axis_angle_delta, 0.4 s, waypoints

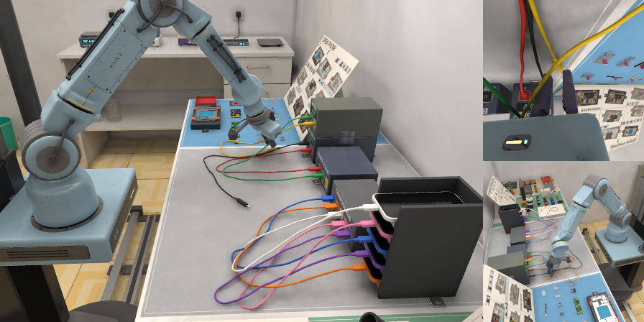R 588 258 36, 36 20 -91, -49 87 0, 17. Base. Camera 461 -761 532, 4 87 -48, 100 -4 0

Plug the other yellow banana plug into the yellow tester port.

position: 0.4 0.2 -2.2; rotation: -0.16 -0.46 -0.87 0.1; gripper: 1.7
base: 0.0 0.0 0.0
